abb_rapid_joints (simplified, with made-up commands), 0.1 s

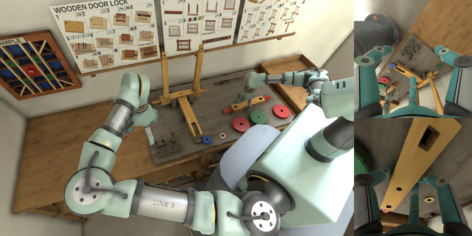R joints 33 69 -59 100 85 -89 83, 382 -480 843, 1 -15 -99, 91 -40 7, 34, tips 0 -52 147, 12 8 142, -4 8 145. L joints 104 45 -90 106 -119 119 66, 473 227 1169, 0 0 -100, 71 70 0, 100, tips 0 58 147, 50 -29 147, -50 -29 147. Torso joints 476. Base. Camera 133 383 1780, 40 -39 -83, -68 -73 2
T_ROB_R: MoveAbsJ [33.1,69.0,-58.9,100.4,85.1,-88.9,82.7], v10, fine, tool0;
T_ROB_R: g_MoveTo 33.6;
T_ROB_R: Set_thumb [0.0,-52.1,146.7];
T_ROB_R: Set_index [11.5,7.7,142.0];
T_ROB_R: Set_middle [-3.6,7.7,145.3];
T_ROB_L: MoveAbsJ [103.8,45.2,-90.0,105.9,-118.6,119.4,65.6], v10, fine, tool0;
T_ROB_L: g_MoveTo 100.0;
T_ROB_L: Set_thumb [0.0,58.4,146.6];
T_ROB_L: Set_index [50.2,-28.8,147.0];
T_ROB_L: Set_middle [-50.2,-28.7,147.0];
Set_torso [476.4];
Set_base [0.0,0.0,0.0];

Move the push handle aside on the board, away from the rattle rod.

T_ROB_R: g_MoveTo 48.4;
T_ROB_R: Set_thumb [0.0,-59.6,146.7];
T_ROB_R: Set_index [23.6,14.7,144.0];
T_ROB_R: Set_middle [-16.6,12.7,145.8];
T_ROB_L: g_MoveTo 100.5;
T_ROB_L: Set_thumb [0.0,58.9,146.6];
T_ROB_L: Set_index [50.5,-28.9,147.0];
T_ROB_L: Set_middle [-50.5,-28.9,147.0];
